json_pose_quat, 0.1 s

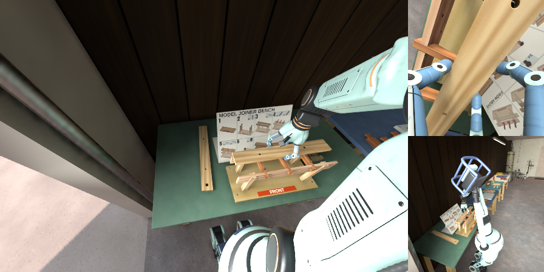R 308 -188 213, 1 0 -100, 100 -1 1, 70, tips 0 -48 146, 35 21 146, -35 21 146. Base. Head -10 52. Camera 47 197 709, 61 -11 -79, -17 -99 0
{"arm": {"position": [0.308, -0.188, 0.213], "rotation": [0.006, 0.710, 0.704, 0.004], "gripper": 0.070, "thumb": [0.000, -0.048, 0.146], "index": [0.035, 0.021, 0.146], "middle": [-0.035, 0.021, 0.146]}, "base": [0.000, 0.000, 0.000], "head": [-0.173, 0.906]}

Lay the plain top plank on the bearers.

{"arm": {"position": [0.308, -0.188, 0.209], "gripper": 0.056, "thumb": [0.000, -0.040, 0.145], "index": [0.033, 0.016, 0.145], "middle": [-0.033, 0.017, 0.145]}}
